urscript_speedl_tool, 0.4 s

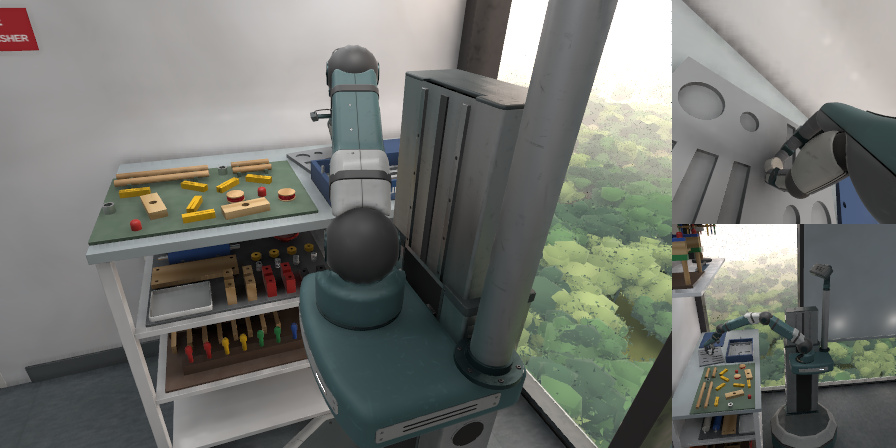R 6 429 1250, 9 100 1, -15 0 99, 4, tips 15 34 124, 16 60 125, 7 45 63. Base. Camera 460, 0 49 87, 100 -1 0

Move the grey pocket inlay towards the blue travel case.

speedl(in_tool([-0.002, 0.000, -0.001, 0.03, 0.29, 0.40]), a=5)
rq_move(255)
set_thumb([0.000, 0.000, 0.000])
set_index([0.000, 0.000, 0.000])
set_middle([0.000, 0.000, 0.000])
set_base([0.000, 0.000, 0.000])
